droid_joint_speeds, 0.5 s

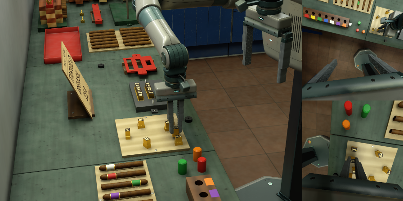R joints 96 15 -107 96 -86 74 11, 586 -3 44, 0 0 -100, 93 -36 0, 17. L joints 120 51 -89 120 119 -101 72, 460 250 325, 0 0 -100, 0 -100 0, 128. Torso joints 703. Base. Camera 1361 1184 921, -44 -76 -48, -86 51 -3

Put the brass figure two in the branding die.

[0.10, 0.16, 0.04, 0.18, 0.06, 0.06, 0.01, 1.00, 0.00, 0.00, 0.00, 0.00, 0.00, 0.00, 0.00, 0.00, 0.000, 0.000, 0.000, 0.000]
